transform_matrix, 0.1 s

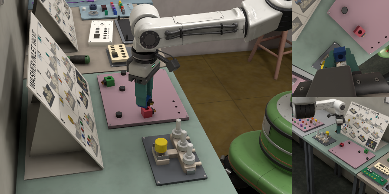R 874 -3 115, 0 0 -100, -88 -48 0, 28. Base. Camera 1449 757 744, -51 -66 -55, -80 60 2
matrix: 0.482 -0.876 -0.003 0.874 -0.876 -0.482 0.000 -0.003 -0.001 0.002 -1.000 0.115; gripper: 0.028
base: 0.000 0.000 0.000

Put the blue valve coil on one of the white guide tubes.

matrix: 0.633 -0.774 -0.003 0.873 -0.774 -0.633 -0.001 0.049 -0.001 0.003 -1.000 0.121; gripper: 0.000
